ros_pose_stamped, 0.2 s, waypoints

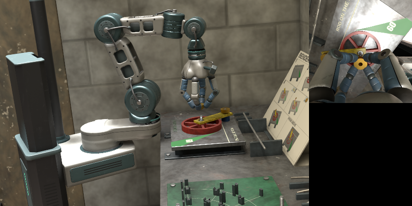R 369 -189 137, 0 0 -100, -72 69 0, 25, tips 0 -21 155, 22 0 156, 0 22 156, -22 0 156. Base. Camera -379 -1489 572, 39 88 -27, 90 -43 -9
pose: {position: {x: 0.3691, y: -0.1893, z: 0.1368}, orientation: {x: 0.392, y: -0.920, z: -0.001, w: 0.001}}
gripper: {position: 0.0248}
thumb: {thumb_x: 0.0000, thumb_y: -0.0214, thumb_z: 0.1553}
index: {index_x: 0.0216, index_y: 0.0000, index_z: 0.1559}
middle: {middle_x: 0.0000, middle_y: 0.0224, middle_z: 0.1560}
ring: {ring_x: -0.0222, ring_y: 0.0000, ring_z: 0.1557}
base: {forward: 0.0000, left: 0.0000, turn_left: 0.000}

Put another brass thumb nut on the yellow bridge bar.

pose: {position: {x: 0.3691, y: -0.1915, z: 0.1247}, orientation: {x: 0.420, y: -0.908, z: -0.001, w: 0.001}}
gripper: {position: 0.0099}
thumb: {thumb_x: 0.0000, thumb_y: 0.0024, thumb_z: 0.1415}
index: {index_x: -0.0151, index_y: 0.0000, index_z: 0.1292}
middle: {middle_x: 0.0000, middle_y: -0.0154, middle_z: 0.1291}
ring: {ring_x: 0.0137, ring_y: 0.0000, ring_z: 0.1308}
base: {forward: 0.0001, left: 0.0000, turn_left: 0.000}
